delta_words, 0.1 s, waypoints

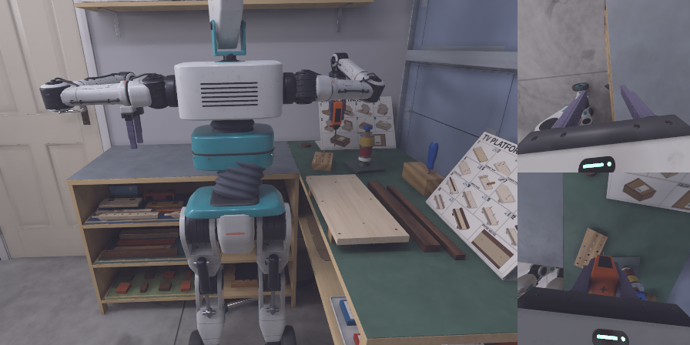R 363 319 1519, 0 100 -3, 100 0 3, 42. L -525 369 1321, 0 100 0, -7 0 100, 81. Base. Camera 542, -1 36 93, 100 2 0

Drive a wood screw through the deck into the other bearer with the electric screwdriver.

R left 9 down 16 away 29 tipaway 2 close 10 L right 0 tipaway 0 B500500500
